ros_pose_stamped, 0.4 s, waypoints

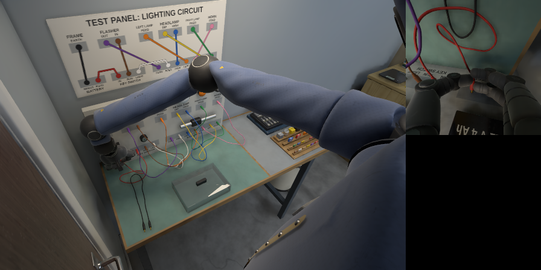R 913 87 55, 39 -23 -89, 20 97 -17, 0, tips 0 -12 159, 15 3 161, -15 11 160. Base. Camera 110 247 912, 57 -47 -68, -62 -79 3
pose: {position: {x: 0.9131, y: 0.0870, z: 0.0545}, orientation: {x: 0.080, y: 0.969, z: -0.103, w: 0.209}}
gripper: {position: 0.0000}
thumb: {thumb_x: 0.0000, thumb_y: -0.0121, thumb_z: 0.1594}
index: {index_x: 0.0152, index_y: 0.0033, index_z: 0.1608}
middle: {middle_x: -0.0152, middle_y: 0.0108, middle_z: 0.1603}
base: {forward: 0.0000, left: 0.0000, turn_left: 0.000}

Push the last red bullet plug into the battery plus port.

pose: {position: {x: 0.9159, y: 0.0874, z: 0.0585}, orientation: {x: 0.079, y: 0.961, z: -0.108, w: 0.243}}
thumb: {thumb_x: 0.0000, thumb_y: 0.0131, thumb_z: 0.1399}
index: {index_x: 0.0152, index_y: -0.0166, index_z: 0.1462}
middle: {middle_x: -0.0152, middle_y: -0.0109, middle_z: 0.1468}
base: {forward: 0.0002, left: 0.0000, turn_left: 0.000}
